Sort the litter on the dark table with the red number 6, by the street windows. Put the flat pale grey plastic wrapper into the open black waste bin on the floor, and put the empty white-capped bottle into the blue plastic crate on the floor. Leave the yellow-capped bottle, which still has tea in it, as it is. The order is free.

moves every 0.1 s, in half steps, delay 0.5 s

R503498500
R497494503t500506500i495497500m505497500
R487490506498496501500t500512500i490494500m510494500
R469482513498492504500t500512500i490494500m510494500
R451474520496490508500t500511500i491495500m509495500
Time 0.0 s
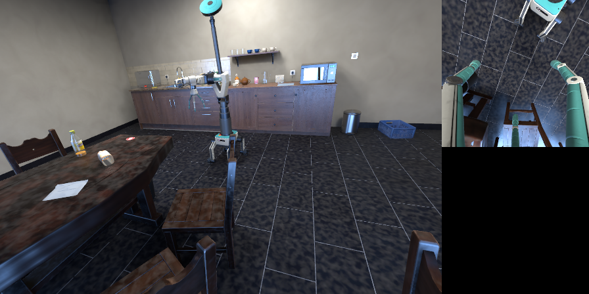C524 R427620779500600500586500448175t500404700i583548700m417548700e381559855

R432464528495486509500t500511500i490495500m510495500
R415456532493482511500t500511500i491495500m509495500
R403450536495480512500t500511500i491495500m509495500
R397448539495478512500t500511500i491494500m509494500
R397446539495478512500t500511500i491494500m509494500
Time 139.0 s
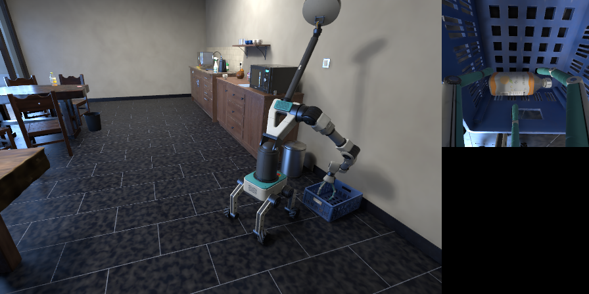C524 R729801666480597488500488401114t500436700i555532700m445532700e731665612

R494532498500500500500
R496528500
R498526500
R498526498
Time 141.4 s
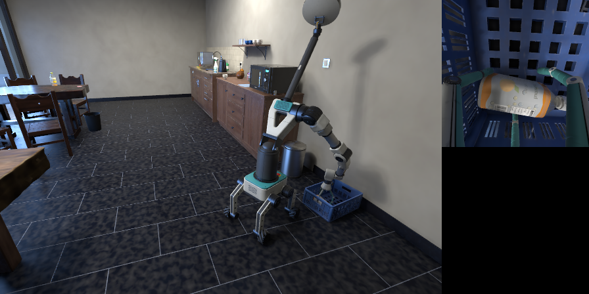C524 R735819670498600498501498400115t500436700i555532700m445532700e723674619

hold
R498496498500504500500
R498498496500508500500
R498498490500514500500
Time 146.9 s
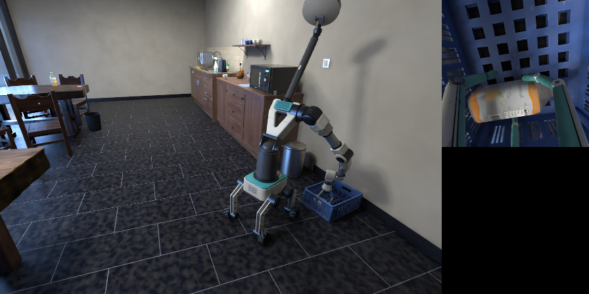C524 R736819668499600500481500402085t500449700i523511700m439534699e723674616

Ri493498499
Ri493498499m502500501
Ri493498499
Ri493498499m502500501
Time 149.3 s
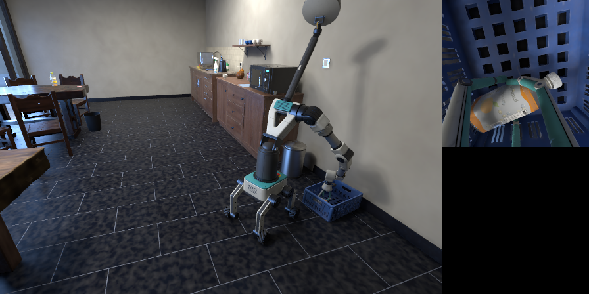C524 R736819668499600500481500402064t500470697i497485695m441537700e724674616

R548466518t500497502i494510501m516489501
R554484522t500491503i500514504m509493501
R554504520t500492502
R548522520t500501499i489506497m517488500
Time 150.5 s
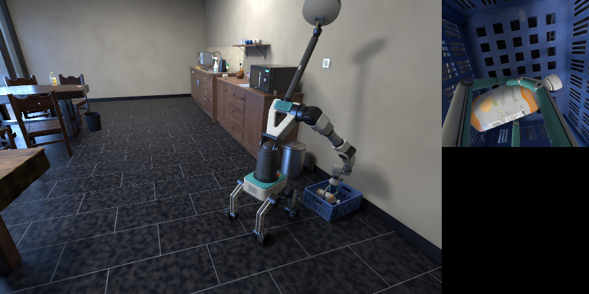C524 R753810674500600500481500402061t500475697i496484695m441536699e728670620

Rt500512497i478498490m529482500
hold
Ri482503493
Rt500495501i493510500m514490500
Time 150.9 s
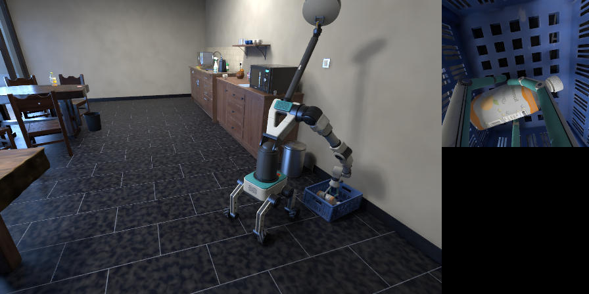C524 R755814675500600500481500402064t500468698i500488698m440537699e725673624

Rt500491502i498513503m508493500
hold
R498498500t500500501i490506498m515489501
R498504500t500510498i480498492m525484500
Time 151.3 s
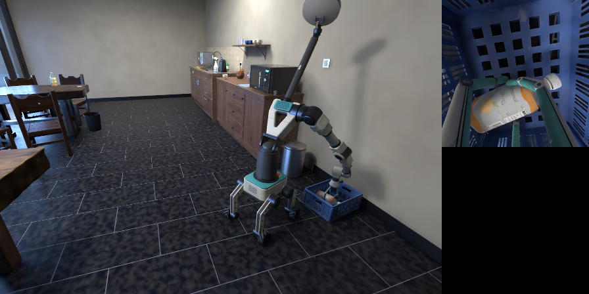C524 R755814675500600500481500402061t500475696i496484694m441536699e725673624

R498508500t500512497i477497490m528482500
R498510500
R500510500t500502500i484505495m524484500
R498510500t500493502i495511501m512491501
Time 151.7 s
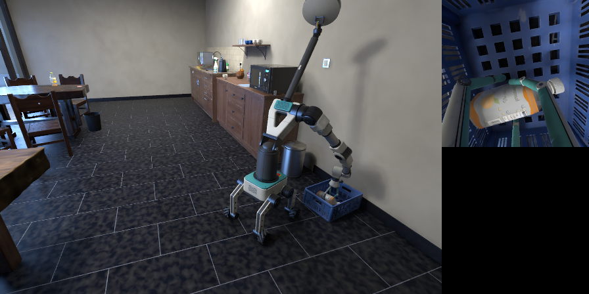C524 R755814675500600500481500402063t500467698i501490698m439537699e725673624

R498510500t500491502i498513503m508493501
R498508498t500494501i496511502m510492501
R498508500t500505499i485503495m520487500
R498508500t500512497i477497489m528483499
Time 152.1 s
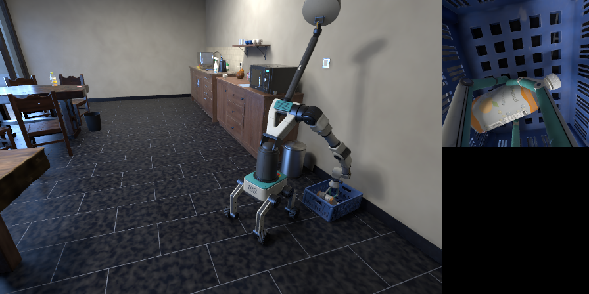C524 R755816675500600500481500402061t500475697i496484695m441536699e723674626

R498508500
R498508500i481503493
R498494498t500498501i490508499m517487501
R498492498t500490502i498513503m507493501
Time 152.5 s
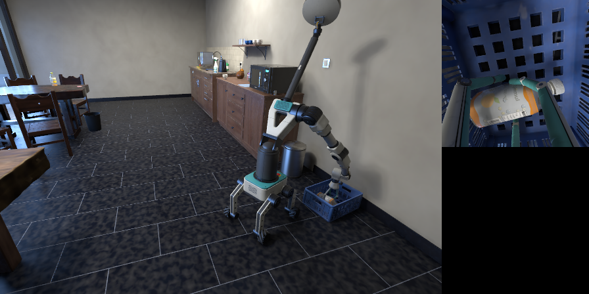C524 R755819675500600500481500402063t500467699i501490699m440536699e721676629

Rt500491502m507493501
hold
hold
hold
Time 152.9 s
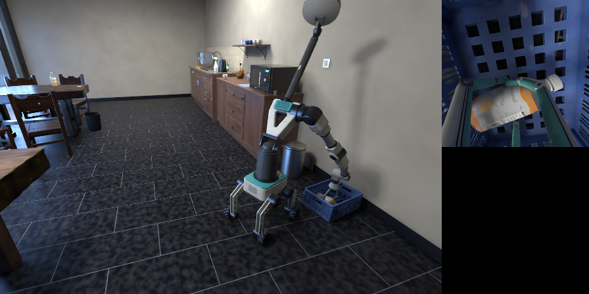C524 R755821675500600500481500402061t500475697i496484694m442536699e719678631

Ri495503500
Rt500496500i505509502
Rt500486501i529522504
Rt500478501i540529503
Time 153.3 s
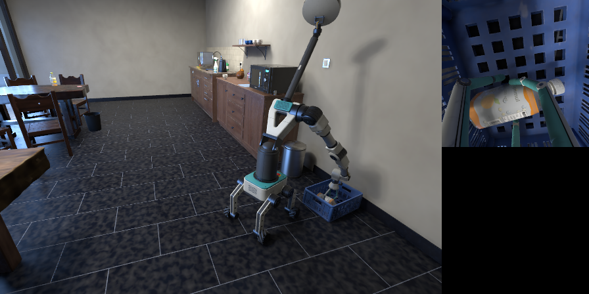C524 R755820675500600500481500402064t500466699i500490698m439537699e720677630

Rt500482500i541530499m507495500
Ri526521497
Ri511511498
Ri502503499
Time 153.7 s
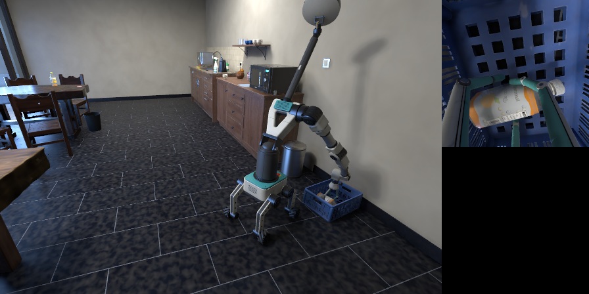C524 R755820675500600500481500402065t500465699i502490698m440536699e720677630

Ri499500500
hold
hold
hold
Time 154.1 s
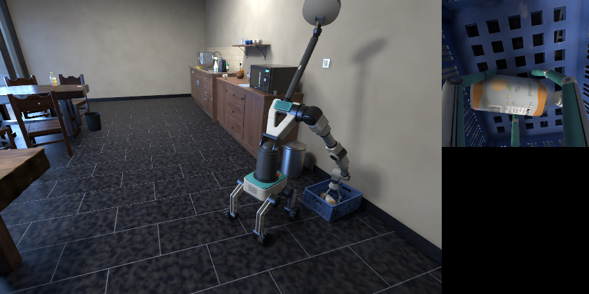C524 R755820675500600500481500402102t500442699i549526700m449529699e720677630

hold
R498494500
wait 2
R498490500t500496500i503502500m496502500
R498482500t500491500i508504500m492505500
R498470500i507504500m493504500
R498458500
R498440500
R498422498
R498400498
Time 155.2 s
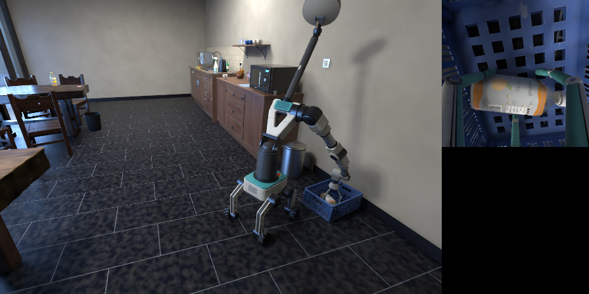C524 R755820675500600500481500402106t500441699i551530699m448530699e720677630

R498386498
R498374500
R496368500
R496366500
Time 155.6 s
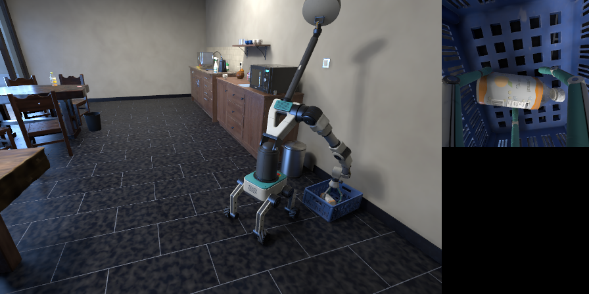C524 R755814675501600500481500402122t500433699i558533699m442533699e725673624

R496366500
R498366500
R498368500
R498380500
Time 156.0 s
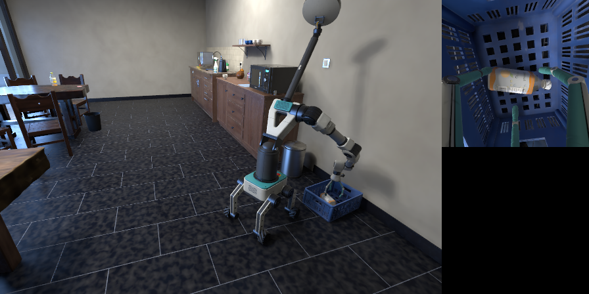C524 R755796675501600500481501402122t500433699i558533699m442534699e734661612

R498396500
R498424500
R498446500
R498470500
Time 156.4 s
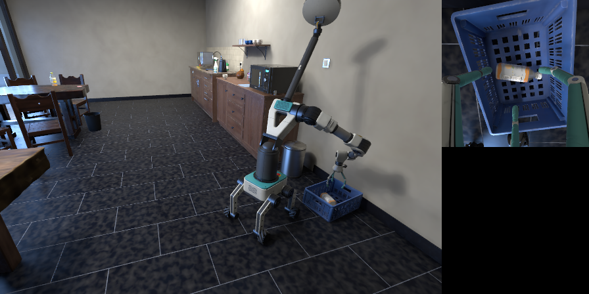C524 R755773675501600500481501402122t500433699i558533699m442534699e740648602

hold
hold
hold
hold
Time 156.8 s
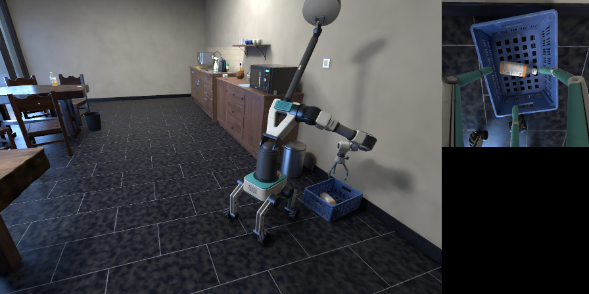C524 R754754675501600500481500402122t500433699i558533699m442534699e742640595

hold
hold
R500498502
hold
